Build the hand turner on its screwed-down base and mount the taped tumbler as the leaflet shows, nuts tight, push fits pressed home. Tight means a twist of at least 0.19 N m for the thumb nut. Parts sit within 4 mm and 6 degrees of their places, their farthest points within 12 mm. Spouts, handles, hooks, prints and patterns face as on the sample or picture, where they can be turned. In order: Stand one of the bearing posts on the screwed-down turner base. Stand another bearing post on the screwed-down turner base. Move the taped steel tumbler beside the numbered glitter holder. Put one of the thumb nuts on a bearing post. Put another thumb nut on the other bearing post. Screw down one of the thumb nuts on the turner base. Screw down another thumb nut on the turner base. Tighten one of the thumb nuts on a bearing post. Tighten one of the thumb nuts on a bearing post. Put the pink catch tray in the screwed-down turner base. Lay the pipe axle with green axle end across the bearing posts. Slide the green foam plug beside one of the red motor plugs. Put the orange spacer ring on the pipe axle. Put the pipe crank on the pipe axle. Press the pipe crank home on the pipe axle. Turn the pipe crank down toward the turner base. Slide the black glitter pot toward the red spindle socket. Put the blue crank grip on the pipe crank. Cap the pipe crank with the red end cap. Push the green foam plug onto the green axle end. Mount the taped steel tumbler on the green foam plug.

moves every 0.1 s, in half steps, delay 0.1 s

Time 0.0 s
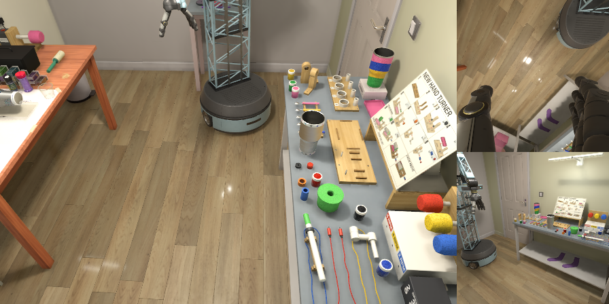C545 R425698683500600499588500548152t500408676i530590678m500590678r470590678e446544759

hold
B501500497
B502500490
B505500479
R498500501 B507500467
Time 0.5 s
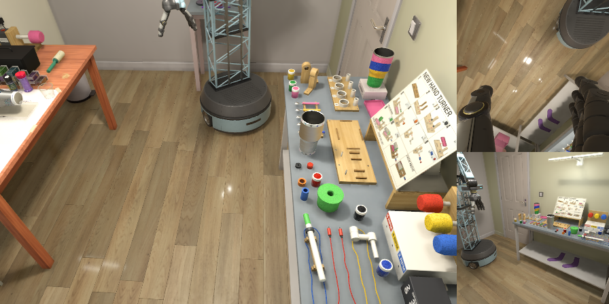C545 R421698684500600499589501546152t500408676i530590678m500590678r470590678e444544760

R496500501 B510500456
B511499446
R497500503 B513499438
B515499432
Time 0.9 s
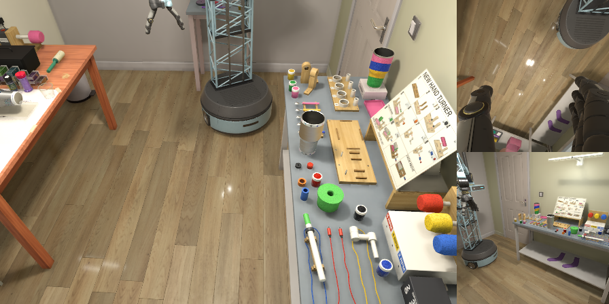C545 R399698694500600500594501533152t500408676i530590678m500590678r470590678e433544765

B517499427
B517499422
R500500500 B518499419
B518499418
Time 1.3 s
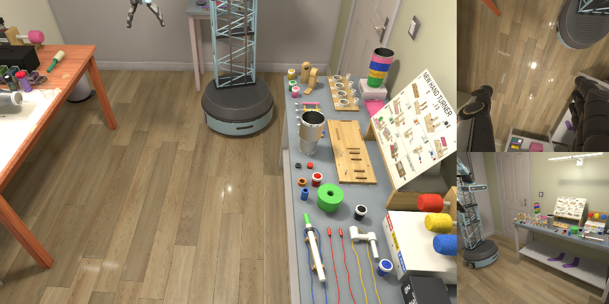C545 R370698713500600500599500512152t500408676i530590678m500590678r470590678e418544775

B518499419
B517499421
B516499426
B515499431
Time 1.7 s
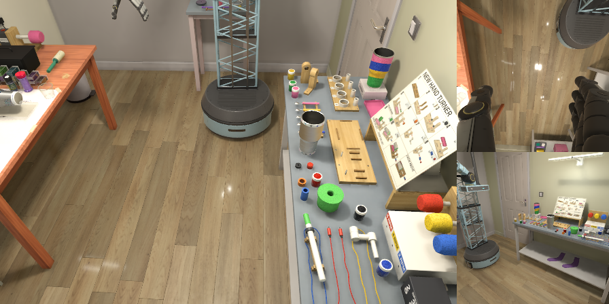C545 R345698738500600500600500491152t500408676i530590678m500590678r470590678e405544789

B514499438
B512499447
B510499457
R502498499 B507499467
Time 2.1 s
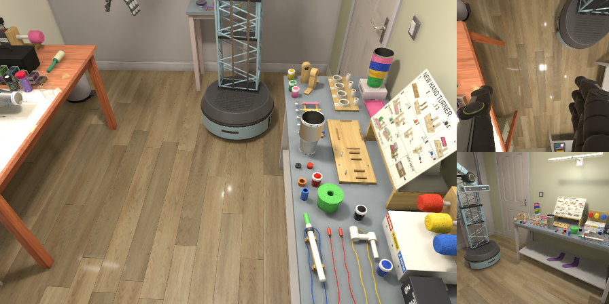C545 R331698759500600500597500475152t500408676i530590678m500590678r470590678e398544800

R502498499 B505500478
R502500496 B502500489
R502500496 B503500497
B506500500
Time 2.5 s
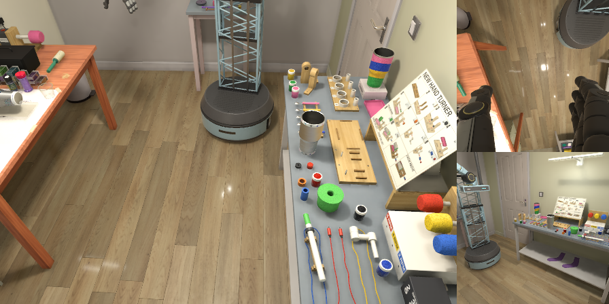C545 R328698765500600500596500471152t500408676i530590678m500590678r470590678e397544803

B512500501
B518500501
B524500501
B529500501
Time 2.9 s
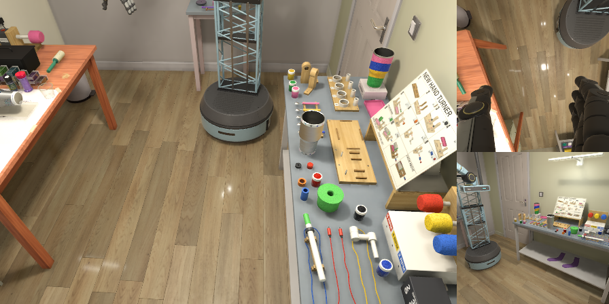C545 R326698758499600500596500471152t500408676i530590678m500590678r470590678e395544797

B535500501
B540500500
B546500500
B550500500
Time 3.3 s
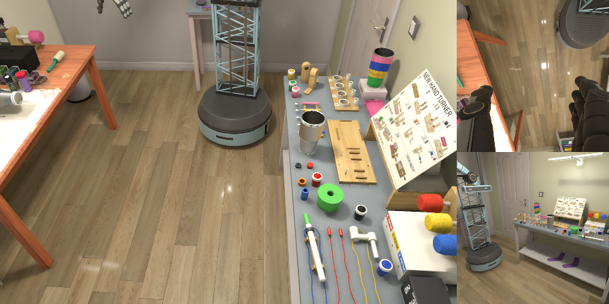C545 R322698744499600500596500471152t500408676i530590678m500590678r470590678e391544782

B555500501
B559500501
B563500501
B566500500
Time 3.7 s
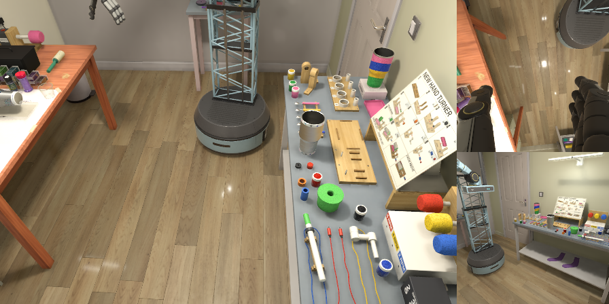C545 R316698721499600500596500472152t500408676i530590678m500590678r470590678e384544759

B570500500
B573500500
B575500500
B577500500
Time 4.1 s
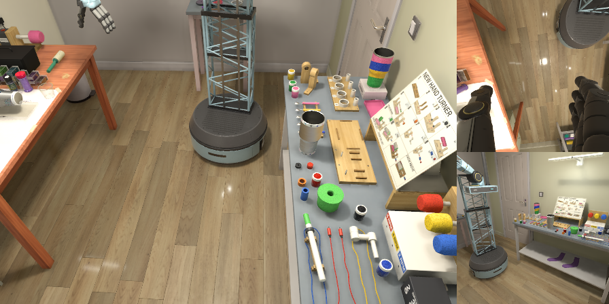C545 R307698693499600500596500472152t500408676i530590678m500590678r470590678e376544732

B579500501
B580500501
B581500501
B582500500
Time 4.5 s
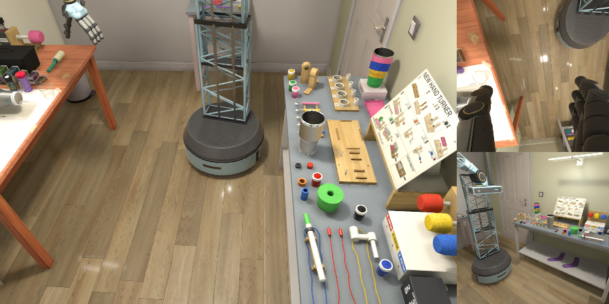C545 R299698663499600500596500472152t500408676i530590678m500590678r470590678e367544701

B582500500
B581500500
B580500501
B579500501
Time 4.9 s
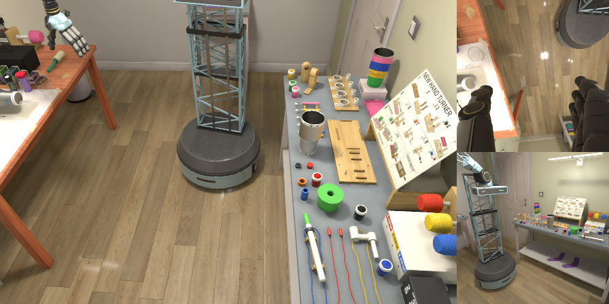C545 R290698631499600500596500472152t500408676i530590678m500590678r470590678e358544670

B577500500
B575500500
B573500500
B570500501
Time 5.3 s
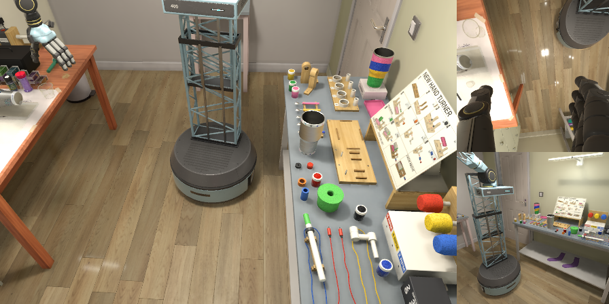C545 R281698602500600500596500472152t500408676i530590678m500590678r470590678e350544641

B567500500
B563500500
B559500500
B554500501
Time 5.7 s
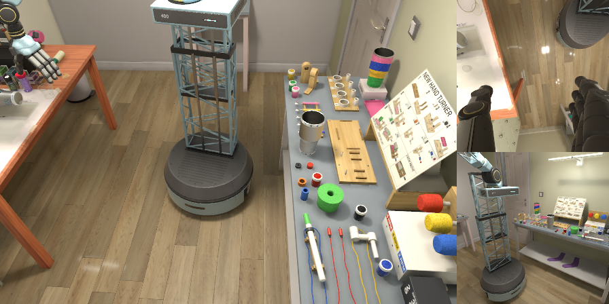C545 R274698578500600500596500472152t500408676i530590678m500590678r470590678e343544616

B550500501
B545500500
B541500500
B535500500
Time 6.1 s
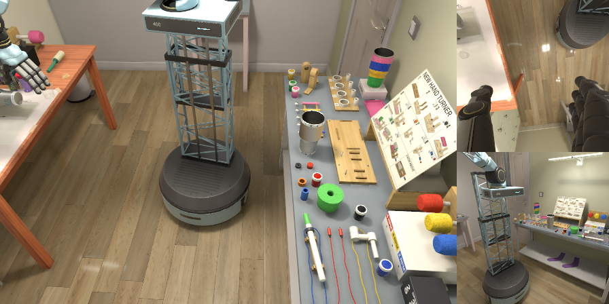C545 R269698560500600500596500472152t500408676i530590678m500590678r470590678e338544598

B530500500
B524500500
B518500500
B512500500
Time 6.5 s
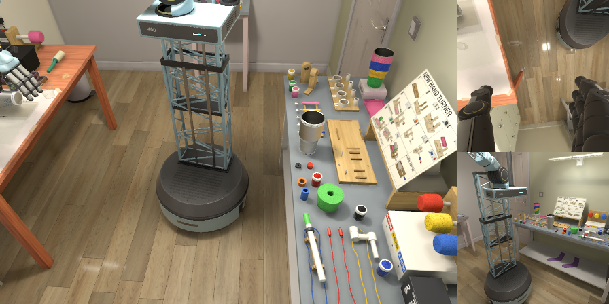C545 R266698550500600500596500472152t500408676i530590678m500590678r470590678e335544588

B507500500
B503500502
B502500507
B503500514
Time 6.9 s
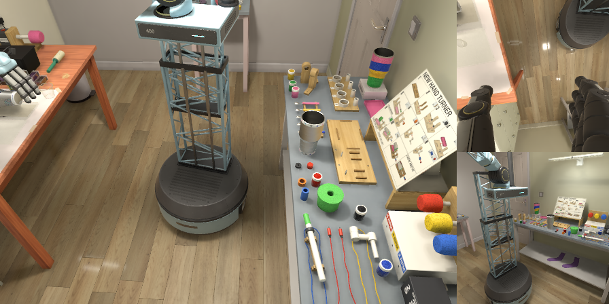C545 R266698547500600500596500473152t500408676i530590678m500590678r470590678e335544586

B505500522
R502500496 B507500529
B509500537
R503500497 B511500544
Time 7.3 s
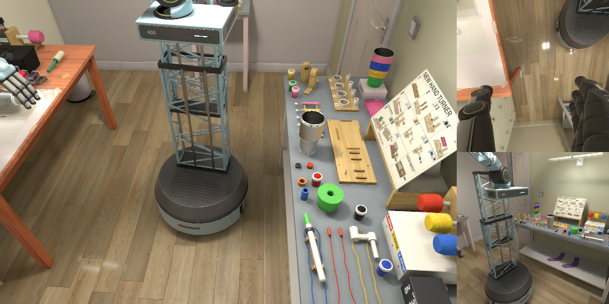C545 R271698531500600500598500480152t500408676i530590678m500590678r470590678e336544576

R502500496 B513500551
B515500557
B516501562
B517501568
